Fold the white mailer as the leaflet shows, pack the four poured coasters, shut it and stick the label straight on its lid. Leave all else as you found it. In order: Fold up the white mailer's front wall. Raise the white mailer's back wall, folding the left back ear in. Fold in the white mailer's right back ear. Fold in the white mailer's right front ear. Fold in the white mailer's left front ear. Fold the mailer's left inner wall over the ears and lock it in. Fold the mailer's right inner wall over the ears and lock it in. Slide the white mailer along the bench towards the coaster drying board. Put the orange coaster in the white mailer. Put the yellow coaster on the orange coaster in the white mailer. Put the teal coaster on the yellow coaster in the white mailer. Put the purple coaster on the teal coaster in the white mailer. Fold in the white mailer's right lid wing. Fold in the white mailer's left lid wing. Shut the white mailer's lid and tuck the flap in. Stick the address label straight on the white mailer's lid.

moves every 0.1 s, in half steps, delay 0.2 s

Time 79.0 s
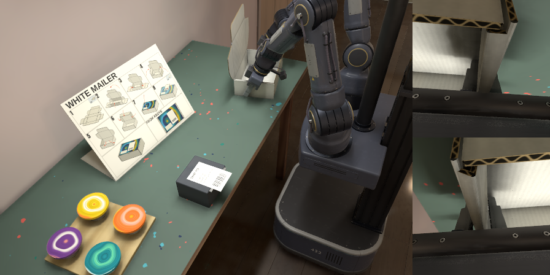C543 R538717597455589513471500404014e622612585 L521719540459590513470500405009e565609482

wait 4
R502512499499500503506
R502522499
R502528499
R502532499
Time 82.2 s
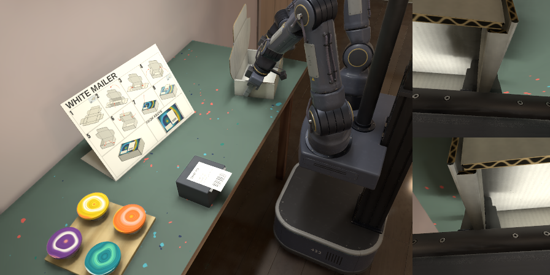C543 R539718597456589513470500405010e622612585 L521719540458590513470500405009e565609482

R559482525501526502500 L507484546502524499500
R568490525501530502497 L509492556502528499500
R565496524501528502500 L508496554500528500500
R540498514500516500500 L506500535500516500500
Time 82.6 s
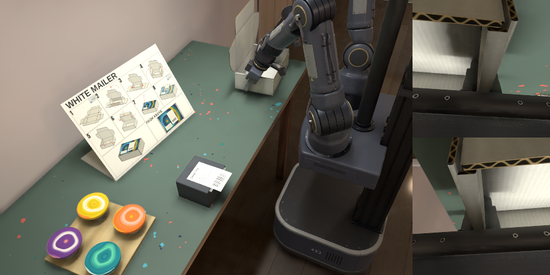C543 R548714601458588520456500410009e629610581 L522715547460590519456500410009e564609481

hold
R503500496500500500500
hold
hold
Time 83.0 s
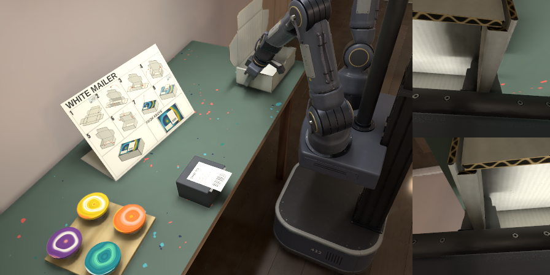C543 R555714604460588525447500415009e635609579 L523715553463590523447500415009e561610484

R501498497
B500505500
B500514500
B500525500
B500535500
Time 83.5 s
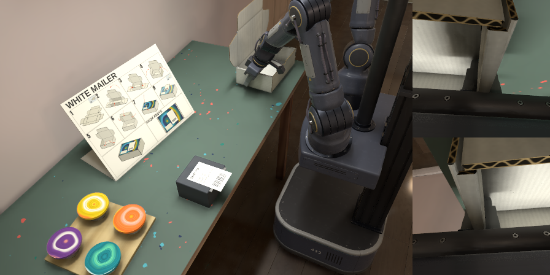C543 R555714604460588525446500416009e635609578 L523715553463590523446500416009e561610483

B499544499
B499552499
B500558499
B500563500
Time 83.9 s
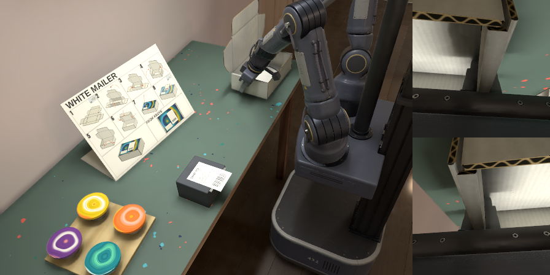C543 R548714591460588525446500416009e628609566 L516715541463590524446500416009e554610471

B499566500
B499570499
B500569499
B500569499
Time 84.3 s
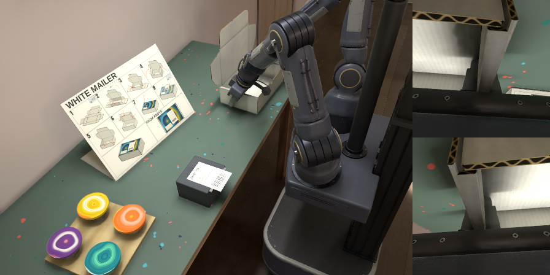C543 R536714568460588525446500416009e615609543 L503715518463590523446500416009e541610448

B499564500
B499561500
B500557499
B500549499
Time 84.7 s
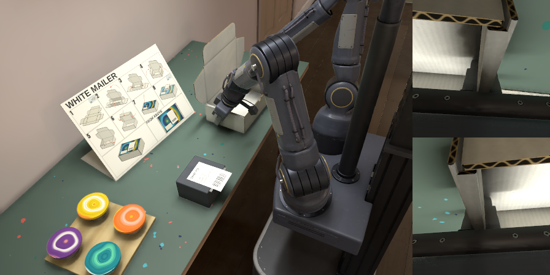C543 R522714543461588525446500416009e602609518 L489715493463590524446500416009e527610423

B500539500
B500530500
B500521500
B500510500
